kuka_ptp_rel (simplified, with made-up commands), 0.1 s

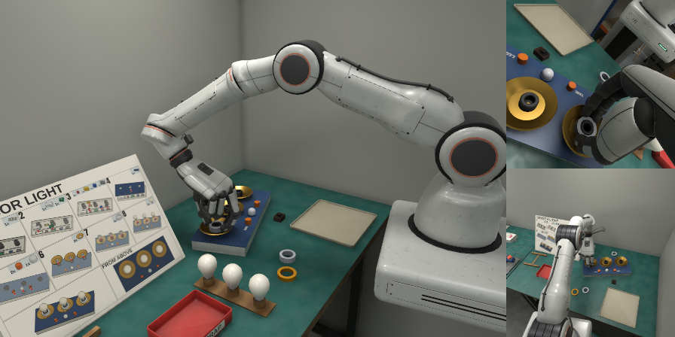R joints -1 61 60 -43 118 137, 632 -22 62, 0 -1 -100, -100 -9 0, 33, tips 23 38 176, 33 91 177, 8 92 178, -15 61 79, -31 59 72. Torso joints 576. Base. Camera 151 775 594, 39 -84 -37, -91 -41 -1

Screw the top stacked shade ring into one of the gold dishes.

PTP_REL {A1 1.95, A2 -0.29, A3 0.54, A4 5.98, A5 -1.77, A6 8.41}
GRIP(17.5)
